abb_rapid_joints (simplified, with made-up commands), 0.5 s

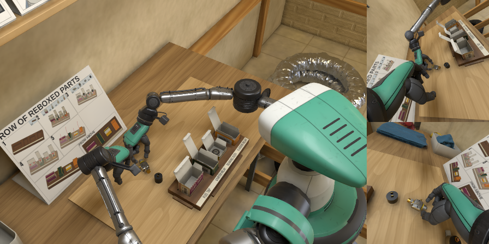R joints 97 8 -88 49 117 -62 -30, 600 80 900, -24 10 -97, 38 93 0, 15, tips 15 25 124, 16 67 125, 6 44 75, -10 40 66, -22 39 60. L joints 114 63 -86 90 122 -78 -43, 527 241 1049, 1 0 -100, -31 95 -1, 26, tips 15 -18 125, 15 -75 126, 6 -44 74, -10 -40 66, -22 -39 60. Torso joints 199. Base. Camera 1 706 2009, 37 -57 -73, -83 -55 0
T_ROB_R: MoveAbsJ [96.7,8.3,-88.2,49.4,117.3,-62.5,-29.8], v10, fine, tool0;
T_ROB_R: g_MoveTo 15.2;
T_ROB_R: Set_thumb [15.1,25.3,124.0];
T_ROB_R: Set_index [15.6,67.4,125.3];
T_ROB_R: Set_middle [6.1,43.7,74.5];
T_ROB_R: Set_ring [-9.7,40.2,66.1];
T_ROB_R: Set_little [-21.6,38.9,59.7];
T_ROB_L: MoveAbsJ [114.0,63.0,-86.3,90.1,121.6,-77.9,-43.3], v10, fine, tool0;
T_ROB_L: g_MoveTo 26.1;
T_ROB_L: Set_thumb [15.1,-18.4,124.5];
T_ROB_L: Set_index [15.3,-75.2,125.6];
T_ROB_L: Set_middle [5.8,-43.9,74.3];
T_ROB_L: Set_ring [-9.9,-40.3,66.2];
T_ROB_L: Set_little [-21.6,-39.1,59.6];
Set_torso [198.8];
Set_base [0.0,0.0,0.0];

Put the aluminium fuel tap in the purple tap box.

T_ROB_R: MoveAbsJ [95.0,8.1,-88.2,49.0,116.5,-61.2,-30.2], v40, fine, tool0;
T_ROB_R: g_MoveTo 7.1;
T_ROB_R: Set_thumb [15.3,31.1,124.0];
T_ROB_R: Set_index [15.7,60.7,125.4];
T_ROB_R: Set_ring [-10.6,40.3,65.4];
T_ROB_R: Set_little [-21.4,38.9,59.8];
T_ROB_L: g_MoveTo 26.2;
T_ROB_L: Set_thumb [15.2,-18.2,124.5];
T_ROB_L: Set_index [15.2,-75.2,125.6];
T_ROB_L: Set_middle [5.7,-43.9,74.4];
T_ROB_L: Set_ring [-9.9,-40.3,66.5];
T_ROB_L: Set_little [-21.0,-39.2,59.5];
Set_base [0.2,0.1,0.0];
